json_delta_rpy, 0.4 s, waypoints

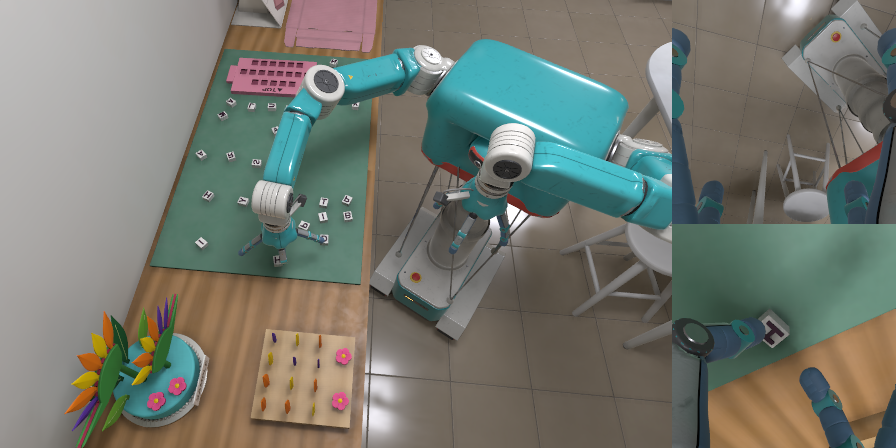R 616 -311 79, 0 0 -100, 70 72 0, 35, tips 0 -24 123, 96 0 109, 0 24 123, -96 0 109. L 418 34 270, 0 0 -100, 0 -100 0, 126, tips 0 73 123, 73 0 123, 0 -73 123, -73 0 123. Base. Camera 929 49 983, -42 -28 -86, -58 82 2

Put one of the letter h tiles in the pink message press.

{"right": {"position": {"x": 10.0, "y": -4.2, "z": -6.0}, "rotation": {"roll": 0.0, "pitch": -0.2, "yaw": -1.4}, "thumb": {"thumb_x": 0.0, "thumb_y": 0.5, "thumb_z": 0.1}, "index": {"index_x": -0.1, "index_y": 0.0, "index_z": 0.0}, "middle": {"middle_x": 0.0, "middle_y": 0.3, "middle_z": 0.1}, "ring": {"ring_x": -0.7, "ring_y": 0.0, "ring_z": -0.6}}, "left": {"position": {"x": -0.6, "y": 0.2, "z": 0.2}, "rotation": {"roll": 0.0, "pitch": 0.1, "yaw": 0.0}}}
